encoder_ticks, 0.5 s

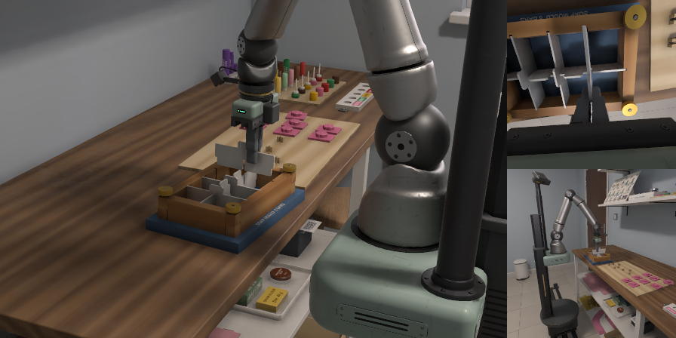R joints 6 17 -23 130 12 35 -33, 375 -172 108, 0 0 -100, -8 -100 0, 2. Torso joints 503. Base. Camera -169 1185 639, 35 -87 -36, -92 -38 4
2117,2246,1782,3523,2182,2443,1669,2,503,0,0,2048

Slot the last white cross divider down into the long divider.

2101,2260,1763,3526,2206,2430,1647,0,503,0,0,2048
